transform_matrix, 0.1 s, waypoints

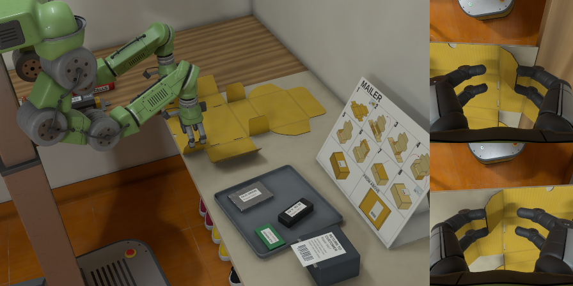R 411 -96 66, 2 12 -99, 13 98 12, 46, tips 19 -31 130, 18 32 131, -18 31 131, -18 -31 130. L 444 161 66, -1 -11 -99, 13 99 -11, 46, tips 19 30 130, 18 -31 131, -18 -32 131, -18 31 130. Base. Camera -62 -1528 1134, 29 75 -59, 90 -42 -10
right matrix: -0.992 0.126 0.018 0.411 0.127 0.985 0.119 -0.096 -0.003 0.120 -0.993 0.066; gripper: 0.046; thumb: 0.019 -0.031 0.130; index: 0.018 0.032 0.131; middle: -0.018 0.031 0.131; ring: -0.018 -0.031 0.130
left matrix: -0.992 0.125 -0.005 0.444 0.125 0.986 -0.110 0.161 -0.009 -0.110 -0.994 0.066; gripper: 0.046; thumb: 0.019 0.030 0.130; index: 0.018 -0.031 0.131; middle: -0.018 -0.032 0.131; ring: -0.018 0.031 0.130
base: 0.000 0.000 0.000

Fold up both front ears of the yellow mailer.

right matrix: -0.992 0.123 0.021 0.418 0.124 0.984 0.129 -0.063 -0.004 0.131 -0.991 0.060; gripper: 0.045; thumb: 0.018 -0.029 0.131; middle: -0.018 0.032 0.131; ring: -0.018 -0.029 0.130
left matrix: -0.992 0.123 -0.017 0.438 0.125 0.984 -0.127 0.128 0.001 -0.128 -0.992 0.060; gripper: 0.045; thumb: 0.019 0.030 0.131; index: 0.018 -0.032 0.131; ring: -0.018 0.030 0.131
base: 0.000 0.001 0.001
